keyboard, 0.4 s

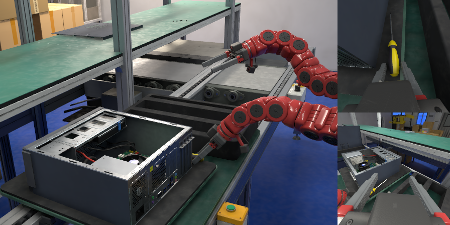R 144 391 1376, -91 32 -28, -28 4 96, 80. L 90 658 1187, -61 76 22, 35 0 94, 37. Camera 1518, -1 38 92, 100 1 0

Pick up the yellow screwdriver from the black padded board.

L> d1 w1 x37
